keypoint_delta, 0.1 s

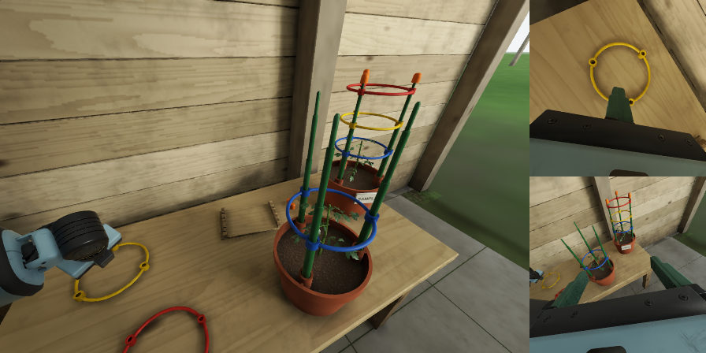R 407 -29 -44, -7 43 90, 100 -2 9, 110. L -449 476 315, -44 85 30, 39 -12 92, 0. Base. Head 9 33. Camera 1286, 0 55 84, 100 0 0

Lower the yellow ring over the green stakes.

R500500500 L497504500498501495499501495 B500500500
